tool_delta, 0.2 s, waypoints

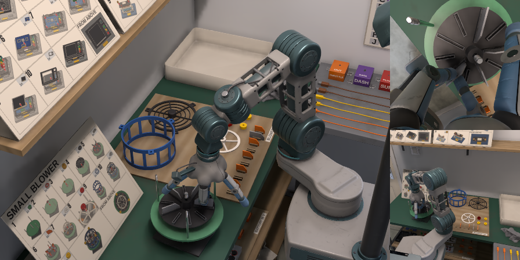R 2 1221 1166, -6 100 1, 18 0 98, 0, tips 0 -8 158, 110 0 149, 0 9 158, -110 0 149. Base. Camera 2218, -1 64 77, 100 2 0

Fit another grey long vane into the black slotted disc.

R500499501499501500500t500505497i500500500m500491495 B500500500
